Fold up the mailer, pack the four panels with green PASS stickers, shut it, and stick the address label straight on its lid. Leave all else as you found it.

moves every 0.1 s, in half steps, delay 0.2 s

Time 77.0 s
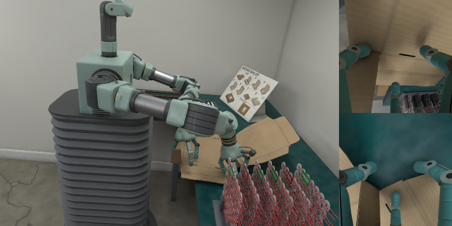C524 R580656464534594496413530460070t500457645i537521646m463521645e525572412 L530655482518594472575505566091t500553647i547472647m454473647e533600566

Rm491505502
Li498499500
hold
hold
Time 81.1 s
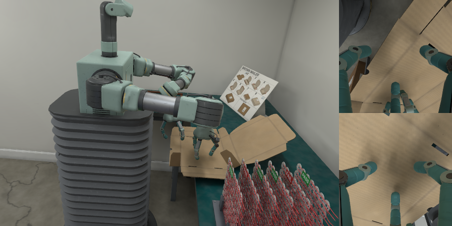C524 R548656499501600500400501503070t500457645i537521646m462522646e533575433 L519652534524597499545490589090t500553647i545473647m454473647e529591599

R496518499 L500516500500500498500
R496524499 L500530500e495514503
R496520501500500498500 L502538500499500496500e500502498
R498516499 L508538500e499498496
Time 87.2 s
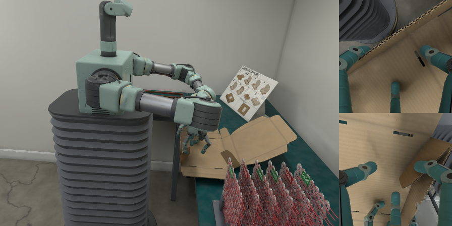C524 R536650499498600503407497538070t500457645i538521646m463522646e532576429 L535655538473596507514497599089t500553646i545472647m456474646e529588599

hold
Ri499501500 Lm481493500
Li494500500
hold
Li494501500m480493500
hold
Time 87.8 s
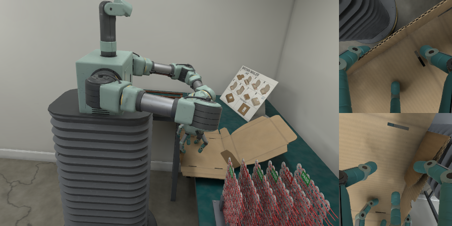C524 R535650500497600504407496536069t500457645i537521646m463522646e532576429 L535655538474596507514497599089t500553646i546473647m456474646e529588599

hold
R500500500 Lm479492500
Ri500502499
Lm478492499
R500500500i500502500 Li494501499
hold
Lm477492498
Lm477491498
R505500497t500506494i493496490m507496490 Li495501500
R514498490t500511490i490494488m510494487 Lm476491498
R526490479t500511489i491495490m509494489
R536474469t500510495i494497499m506496499
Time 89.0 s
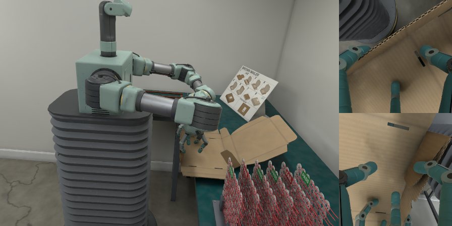C524 R535650500497600504407496536060t500461642i532519640m468519641e532576429 L535655538474596507513497599089t500553646i546473646m456474647e529588600

R533456455502498500500t500512495i485491494m515491495
R522444444505494497500t500519489i475486483m524486484 Li495502500m475491498
R505450425508486490500t500516487i476486478m524486478 L502512501503502505500
R489472410513478485500t500490502i512507504m488507503 L504512501501506506500m475490497
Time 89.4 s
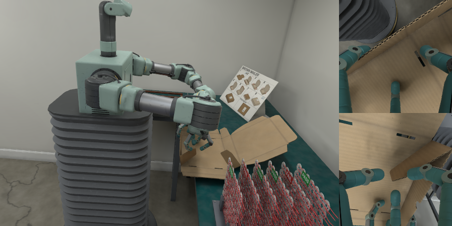C524 R541646494497600504407496536028t500477633i519511632m481511633e530572422 L535655538474596507513497599089t500553646i546473647m456474647e529588600

R479494402516470480500 L505512505501512506500m474490497
R475504401520468479500 L508512506499520506500
R478504407520466481500 L511512510497526507500
R481502412521466483500 L513514511496530509500
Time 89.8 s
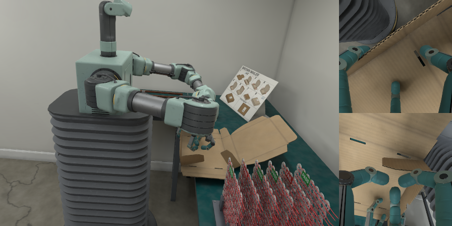C524 R539641479506599512403503522034t500473632i521512631m479512631e519570402 L535655538474596507518498598090t500553646i545472647m455475646e529588600

R487506421521466483500 L513514513496532509500i495505499
R491516428521466485500 L513514513498532509500i495506499m479490498
R493526436521468485500 L513514513497534507500i494507499m480490498
R495530446520470487500 L513516511497534507500i493508500m481490499
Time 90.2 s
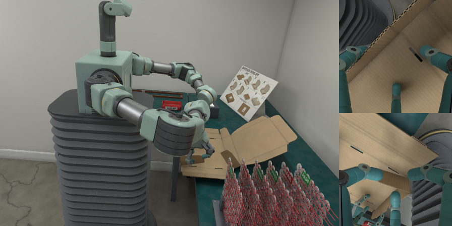C524 R536642464513595527401513503043t500470633i526515633m474515633e500574383 L537655540474596508535502594094t500553646i547470646m450474646e529586600

R497526460516478488500 L512516509498530509500i493509500m482490499
R498516476511484493500 L510516508500524508500i492510500m483490499
L505514505502518508500i491511500m484490499
R500502498 L503514503i491512500m485490499
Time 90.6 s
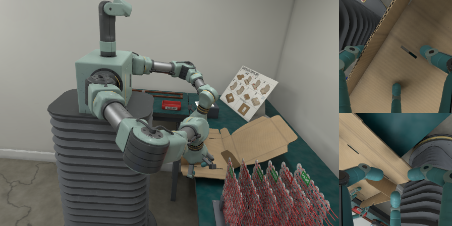C524 R535647455515590540403521488044t500470633i526515633m474515633e488578375 L540656541474596509551506586095t500553646i548469646m450474646e530584600

Li491513499
Li490514499m486489499
L499514502m487489500
Li490515499m488489500
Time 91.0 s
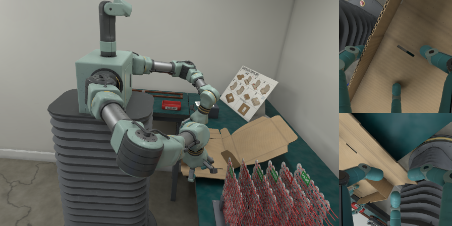C524 R535648454514590542403522486044t500470633i526515633m474515633e487578375 L540656541473596509555508583095t500553646i548470646m450474646e530584599

Li489516499m489489500
hold
R501496504 Li488516499m490489500
Li487517499
Lm491489500
Li486518498
R499498502 Lm492489500
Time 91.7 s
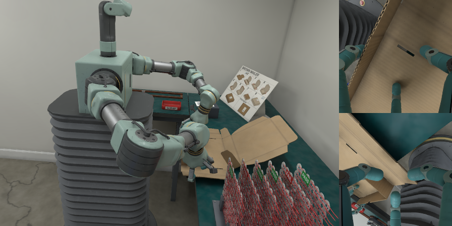C524 R535647454514590542403522486044t500470633i526515633m474515633e487578375 L540656541473596509555507583094t500553646i549471646m451474647e530584599

Li485519498m493488500
R499500502 Lm494488500
R500508502
R500518502502498500500 Li484520497m495488500
R500532502504498499500e500512500 Li483520497
R501540506505498497500e505514505 Lm496488501
R502540516e515518511 Li482521497
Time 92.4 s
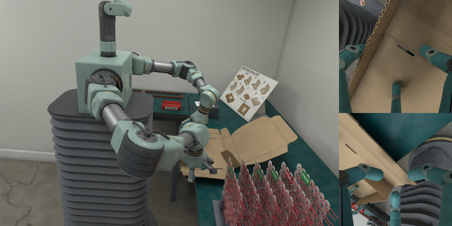C524 R535649454514590542403522486044t500470633i526515633m474515633e487579375 L540656541473596509554507584094t500553646i549471646m451474646e530584599

R503530530 Lm497488501
R503520540 Li481521497m497488501
R504510544 Li480521496m498489500
R504490544496500501500 Lm498492501
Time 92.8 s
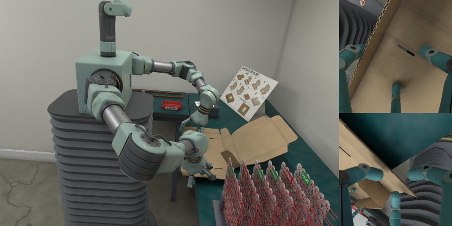C524 R536656457515588544404523486044t500470633i526515633m474515633e490582377 L540656541473596509554507584094t500553646i549472647m452471647e530584599

R504470542492500502500 Li480520496
R507452539486500503500 Lm499494501
R512446540485498506500 Li479520496m499495501
R520446549483500506500 Lm500495501
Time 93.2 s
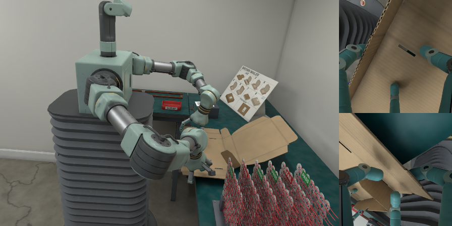C524 R536654464514590542404522485044t500470633i526515633m474515633e497581381 L540656541473596509554508584094t500553646i548473647m452470647e530584599

R524450558481498507500 Lm500496501
R529460569476496504500e591454587 Li478520495m501497501
R530468575474490502500i499499499 L499514506
R528482576473482500500 Lm502498501
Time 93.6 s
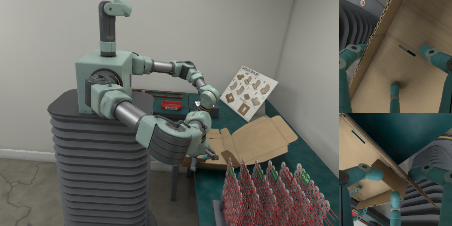C524 R540646472511594532403517483044t500470633i527516633m474515633e510575392 L540656541473596509554508583094t500553646i548473647m452470647e530584599

R527492572476476502500 Li477520495
R522502565480478501500i498498499 Lm503498501
R516508560486484501500 Lm504499502
R509520547490496500500i497498499 Li477519495
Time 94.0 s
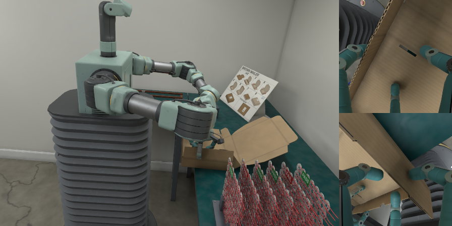C524 R545643484507598518405512470045t500470633i528516633m474515633e524568410 L540656541473596509555508583093t500553646i547474646m451471646e530584599

R504528534492508502500i496496499 L499514506505504503500m505499502
R505528519494516501500i493494498 Li477517495m505499502
R504522509497520503500i492493499 Li477516495m506499501
Ri492494499 Lm506499502
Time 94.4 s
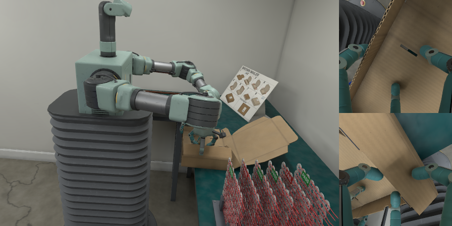C524 R546646491506599511406509468048t500470633i531519632m474515633e529569420 L540656541473596509555508583092t500553646i547476646m451472646e530584599

R502510501502510500500t500498500i496497500m501499499 Li477515496m507500502
R502508500t500502499i495498500m506497498 Lm508500502
R502506500502502500500t500505497i493496498m510494495 Li477515496m509501501
Rt500507497i492496498m510495495
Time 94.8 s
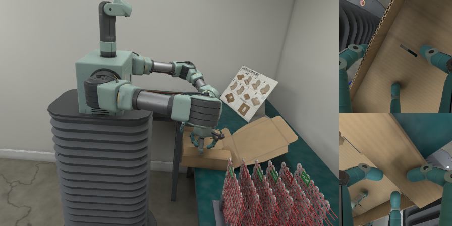C524 R547647492506599509404508475042t500470633i525514630m475514632e529570421 L540656541473596508555508583092t500553646i546475646m451472647e530584599

Rt500506498i496498500m503498498 Lm509502501
Rt500502500i501500502m497501502 Li477514496
R497504497502506500500t500500502i503502504m495503504 Lm505503501
R501502496502516501500t500495508i508505510m491505509 Li478514497m503503501
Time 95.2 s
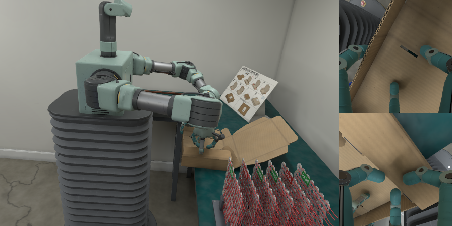C524 R547647492506599509404508475028t500474631i518511628m483510628e529570421 L540656541472596509555508583088t500553646i545475646m457471646e530584599

R505502497503528503500t500487514i514508515m486508514 Li479514497m501503501
R509502496503540503500t500484513i516510516m485509514 Li480513497m499503501
R511502495501546504500i516510512m488507509 Lm497502501
R511500493500548500500t500495502i518511509 Li482512497m496502501
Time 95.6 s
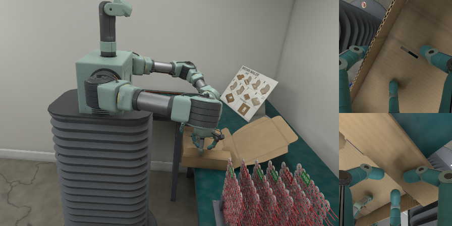C524 R548647492506599510402508485047t500465642i523513637m471517641e529571421 L540656541471595510556508583085t500553646i543475646m461472646e530584599

R511498495500548498500i518512507 Li482512498m495502501
R511498493499548496500i518512506 Lm494502501
R511500493499548496500t500498500i518512504 Li483512498m493503501
R512502489497548497500i517511502 Li484511498m492503501
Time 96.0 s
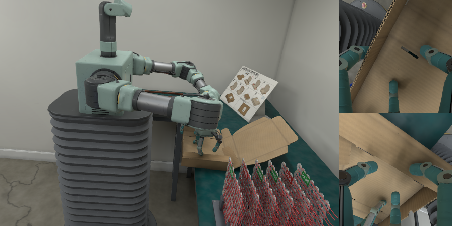C524 R551645492509599508401508512066t500458646i533518646m462522647e529571421 L540656541471595510556508583085t500553646i543475646m460472646e530584599

R509504488495548495500i516510501 Lm491503501
R509504486493548496500 Li485510499m490503501
R507504486493548496500i513507500 Li486510499m489503501
R507504486491546496500i510506500e506494517 Li487510499m487504501
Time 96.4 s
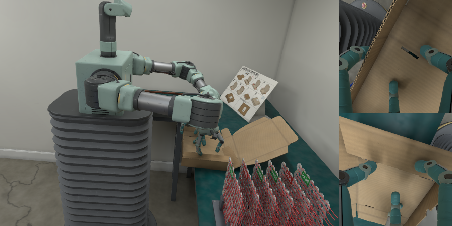C524 R553644491513599502409512539073t500456647i540524648m462522647e530571424 L540656541471595510556508582085t500553646i543475646m460472646e530584599

R507502486490546494500 Lm486504501
R507502484490546492500i505504500 Li488509499m485504501
R507500484492546492500i502502500 Lm484504501
R504500483494546491500i499501499 Li489508499m483504501
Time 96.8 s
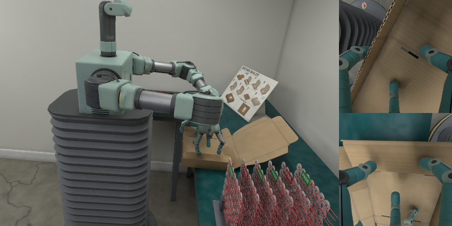C524 R555644489515599492423517562078t500456647i547526648m462522647e532569428 L540656541471595510556509582085t500553646i543475647m459473646e530584599

R502500483496548493500i496500499 Li490508499m482504501
R502500481500548492500i494499499 Li491507499m481504500
R502500481504548493500i493498500 Li492507499m480504500
R501500479509546494500i492498500 Lm479504500
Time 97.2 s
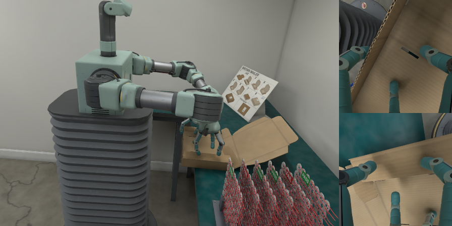C524 R555644486516597484444523579078t500456647i547526647m462522647e532569429 L539656541471595510556509582085t500553646i542476647m459473646e530584599

R501502479510546498500i492498500 Li493506499m478504500
R499504480510546500500i493498500 Li494506499m477505499
R499506480511548504500i494498500 Li494505499m476505499
R497506478514548505500 Li495505500m475504499
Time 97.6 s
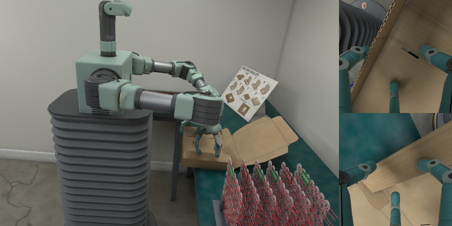C524 R555643483513598484468520593073t500456647i540524647m462522647e531572426 L539656541471595510557509582085t500553646i542476647m459473646e530584599

R497508478514546509500i497499500 Li495505500m476504499
R497510478519542510500 Li495505500m477503499
R497512480525534510500 Li495505499
R498512484535524508500
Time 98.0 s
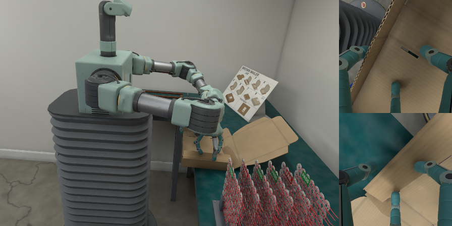C524 R554644480506599489494512599071t500456647i537522647m462522647e529577420 L540656541472596509557509582088t500553646i544475647m454475646e530584599

R499512486540512503500i499500500 Li495505499
R500512490545506500500 Lm483501499
R498512490545502498500i500501500 Li495505499m485501500
R498512492540502497500
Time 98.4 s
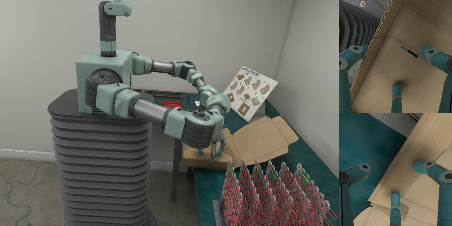C524 R554646479501600509507491599070t500456647i536521646m462522647e522585409 L540656541473596508557509582092t500553646i545474647m449475646e530584599

R497510495530500497500i501501500 Lm488502501
Lm490502501
Ri502501500 L499514504i494504499m491502501
Lm492502501
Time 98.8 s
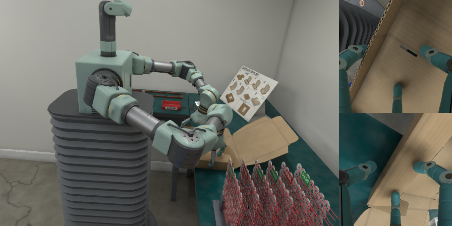C524 R554647478503595531507469595071t500456647i536522646m462522647e515592401 L540656541474596508557508582094t500553646i546474647m447475646e530584600

R500502498500502500500i503501501 Lm494502501
Lm495502501
R498504499t500505494i497497494m504498494 L497514505510496506500m496502502
R496506501 L492514502511488504500m497502502
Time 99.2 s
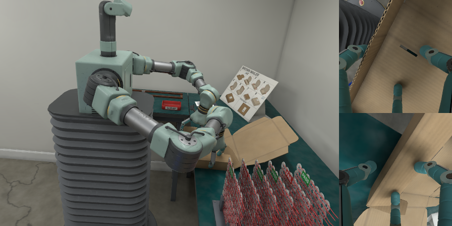C524 R554647478503595532507468594071t500456647i537522646m462522647e515592400 L541656541474596508557508582094t500553646i546474646m447475646e530584600

R495510503502500500500t500505494i496497494m504498494 L488512501513478503500i493504500m499502502
R495510505t500503498i497498499m503499499 L485512497515470503500i493503500m500502502
R496510507506502501500t500507499i491495498m509495498 L483512496517464504500i492501500m501502502
R495508514508502500500t500512497i485491495m515491495 L482512492517462504500i492500500m503502502
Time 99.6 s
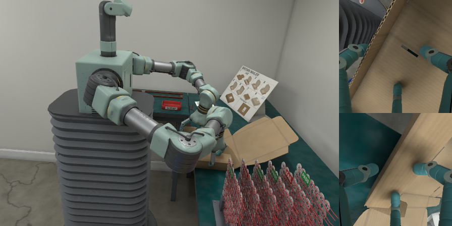C524 R554648479503594533507467594062t500462640i534519640m466520640e514593400 L540656541475596508550506586094t500553646i547477646m447474647e529584600

R496506517512502499500t500512496i483491494m516490494 L480512492517462504500i492499500m504502501
R496502519t500507496i490495495m510494495 L480512492515462503500i494498500m505503501
R496498519t500502497i495497493m505497492 L480504494515466505500m505503501
R495496515t500504493i500500495m500499495 L481482498512476505500i496498499m505503501
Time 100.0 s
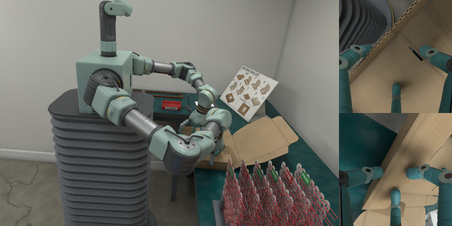C524 R553648481503593538507462592033t500472638i519511635m480512636e513596400 L538655539475596507530501595091t500553646i544476647m449473647e529586600

Rt500504494i503501498m498501498 L486456503507490504500i497498499m506504501
Rt500503496i504502501m496502501 L497428507500502500500m505502500
Rt500501499i504502502m496502502 L511418512495512495500i500498500m501499499
Rt500503500i500500502m499500502 L525428521487522489500i503499500
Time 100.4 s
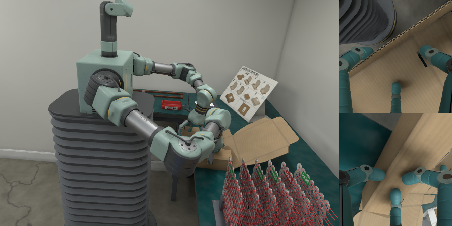C524 R553648484503592539507461592029t500474632i518511630m482511630e514596401 L536651538473596508518496598086t500553646i541474646m454475648e529584600

Rt500499503i511506508m489506508 L535448525484528483500i505500500
Rt500496504i500500502m500500502 L537466526483528481500m499499500
Rt500499500i503501501m497501501 L529478520489522486500
Rt500494500i509504502m491504502 L515488511494514491500
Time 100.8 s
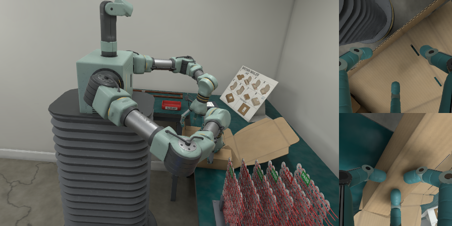C524 R553648484504592539507461592035t500474633i521513633m478513633e514596401 L541640541481598504531502595088t500553646i544474646m455474647e527576606

Rt500491503i514507506m486508506 Li501500501
Rt500492504i515508507m485509507
Ri513507506m487507506
Ri510506505m490505505
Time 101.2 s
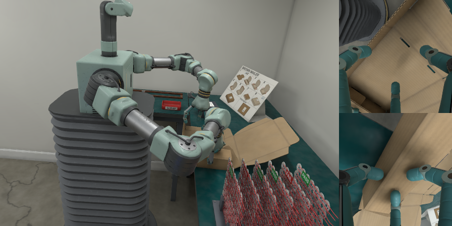C524 R553648484504592539507461592050t500466636i528516635m471517635e514596401 L544638543487599501538504592090t500553646i546474646m454474647e526575608

R498498500
Rm496502502
Ri503501501m498500501
Rt500499501i501499500m500499500
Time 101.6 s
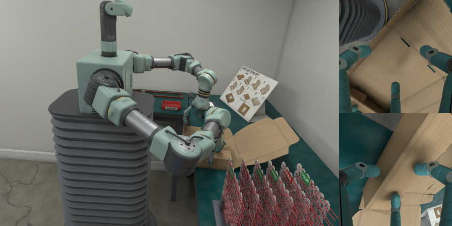C524 R553647483504592539507461592065t500464638i537522640m463522640e514595401 L544638543487599501538504592090t500553646i546474647m454474647e526575608

Ri499499500m501498500
Ri498498499m503498499
R498502500i497498499m504497499 L496500499500498502500
R498504500i496497499m505497499 L491502496503496503500
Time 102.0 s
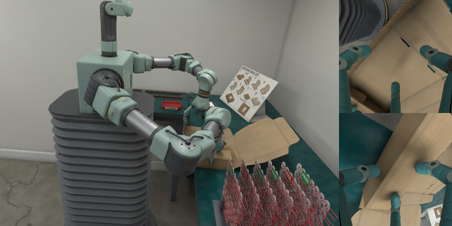C524 R553647484504592539507461592067t500463639i538522640m462522641e514595401 L544638543487599501538504592090t500553646i546474647m454474647e526575608

R498506500i496497500m505497499 L488502495503494505500
Ri496497500m505497499 L486502495503492505500
R496508499i495497500 L488504495503492505500
Ri495497499m503498499 L491502496503494503500
